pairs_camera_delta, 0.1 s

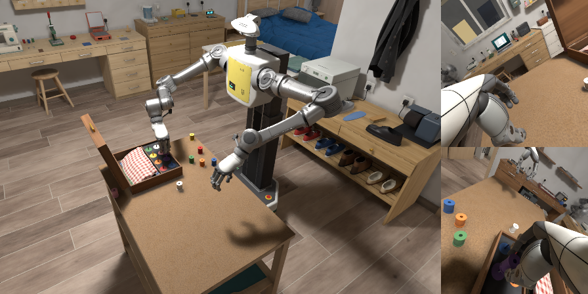R -294 9 1557, -3 81 59, 41 55 -73, 23, tips 15 28 134, 25 67 136, 7 68 135, -11 61 132. L 5 151 1249, -13 80 59, 77 -29 56, 50, tips 13 -18 134, 25 -83 136, 7 -83 135, -11 -84 131. Base. Camera 1054, 2 -81 -59

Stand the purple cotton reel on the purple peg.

R: position x=+0 y=+2 z=+1 rotation rx=+0.1 ry=+0.4 rz=+0.3 grip=-15 thumb thumb_x=+0 thumb_y=+15 thumb_z=-4 index index_x=-1 index_y=-9 index_z=-3 middle middle_x=+0 middle_y=-5 middle_z=-1 ring ring_x=+0 ring_y=+0 ring_z=+0 | L: position x=+0 y=+0 z=+0 grip=+1 thumb thumb_x=+0 thumb_y=+0 thumb_z=+0 index index_x=+1 index_y=+0 index_z=+0 middle middle_x=+0 middle_y=-1 middle_z=+0 | base forward=+0 left=+0 turn_left=+0.0
